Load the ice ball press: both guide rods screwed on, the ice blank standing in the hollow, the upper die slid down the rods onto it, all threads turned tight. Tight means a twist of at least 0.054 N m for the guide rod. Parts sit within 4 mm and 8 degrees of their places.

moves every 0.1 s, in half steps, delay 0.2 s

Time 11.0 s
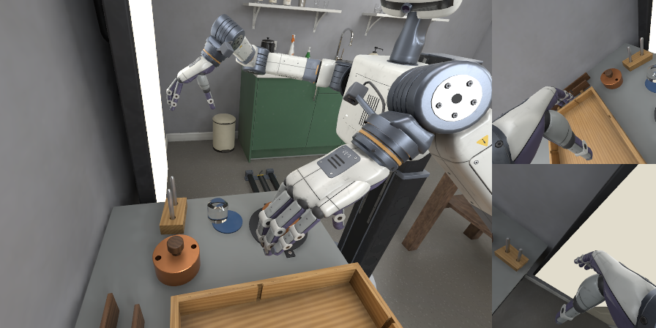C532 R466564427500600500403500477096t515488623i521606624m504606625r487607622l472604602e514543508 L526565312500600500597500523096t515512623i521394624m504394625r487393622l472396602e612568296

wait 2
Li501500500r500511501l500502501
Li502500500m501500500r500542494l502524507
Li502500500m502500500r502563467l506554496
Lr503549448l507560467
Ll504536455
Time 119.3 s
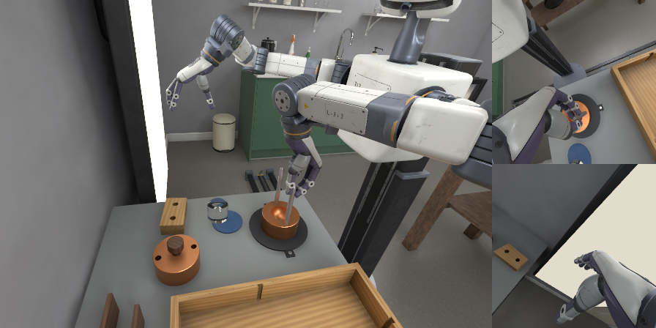C532 R465564427500600500403500477096t515488623i521606624m504606625r487607622l472604602e514543508 L535590364464590477414458470006t517462624i524442625m506441625r490457556l478458551e579527308

L503498494498594500500
L501498494498574500500t498484494i499507498m500508496
L499498496498540500500t498482493i499508497m500508496
Lt497481492i499509497
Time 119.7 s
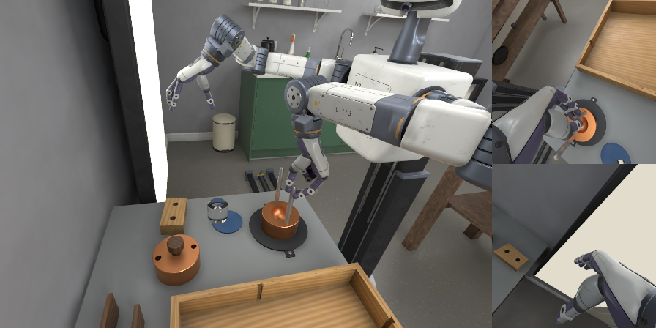C532 R466564427500600500403500477096t515488623i521606624m504606625r487607622l472604602e514543508 L536590364458590509418458539006t518463624i524441625m506442625r490457556l478458551e580528307

L500498498498502502500i498509497
hold
hold
L502498498500498500500t498491497i499505499m500504498
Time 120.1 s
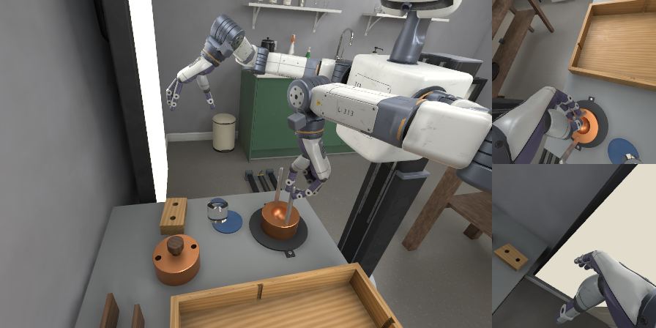C532 R466564427500600500403500477096t515488623i521606624m504606625r487607622l472604602e514543508 L536590365459590511421458544005t518462624i524442625m506442625r490457556l478458551e580529307

L502498498500494502500t501500500i501500500m501500500
L502498500498484502500t500502500i500498500m500498500
L502498502494470503500t499504500i500496500m500495500
L500500502492448501500
L499500506490426501500i500499500e476486519
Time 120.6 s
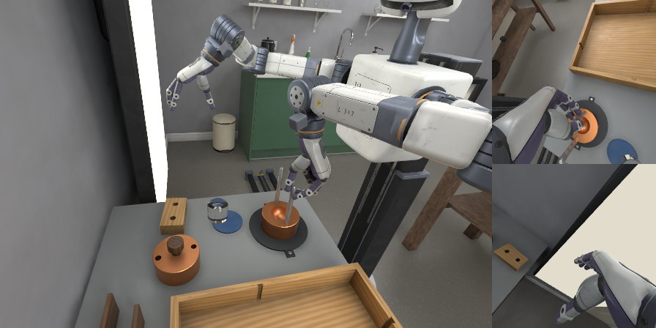C532 R466564427500600500403500477096t515488623i521606624m504606625r487607622l472604602e514543508 L536589364458590509419458541008t519464624i525440625m506442625r490457556l478458551e580529307

L497500508490406501500
L495500509490394499500t500501500r500501502l500501501e478484519
L493502507492388497500t499502500i500499500r500502504l500502504
L493500505491388495500t498502500r500503505l501503504
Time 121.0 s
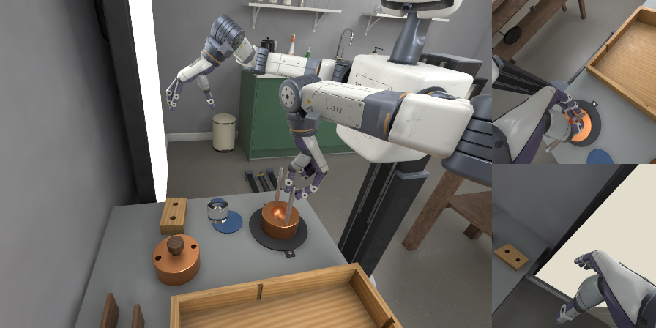C532 R466564427500600500403500477096t515488623i521606624m504606625r487607622l472604602e514543508 L536589364459590483409459501014t518467624i524438625m506437625r490457556l478458551e576526310

L492500501493388493500t498502500m501499500r500501506l501501505e496500503
L492500499493388491500e506496497
L490500499495388491500r500500504l500500503e515500490
L492500497497390490500e526504480
